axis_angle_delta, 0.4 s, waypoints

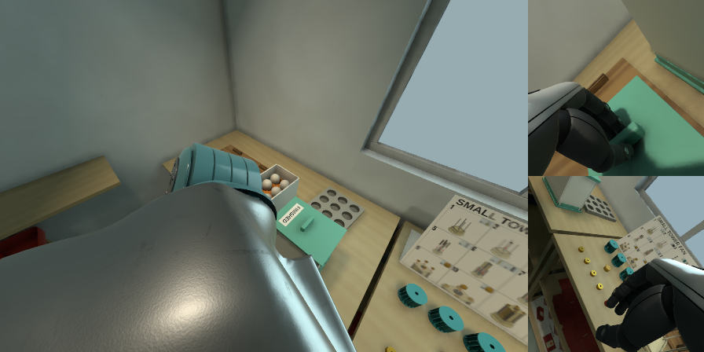R 340 -353 253, 3 2 -100, 51 86 3, 25, tips 15 27 125, 21 67 125, 5 67 125. L 97 703 64, 0 0 -100, -87 -50 0, 10, tips 15 -34 124, 21 -58 125, 4 -59 125. Base. Head 74 43. Camera 60 80 691, 20 70 -68, 96 -27 0

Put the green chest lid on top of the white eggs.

right position: 0.0 0.0 0.0; gripper: 2.6; thumb: 0.0 0.0 -0.1; index: 0.0 0.0 0.0; middle: 0.0 0.0 0.0
left position: 3.1 -1.9 14.0; rotation: -0.03 -0.72 -0.69 0.7; gripper: 0.0; thumb: 0.1 -1.0 -0.3; index: -0.1 0.7 -0.3; middle: 0.0 0.3 -0.2
base: 0.0 0.0 0.0
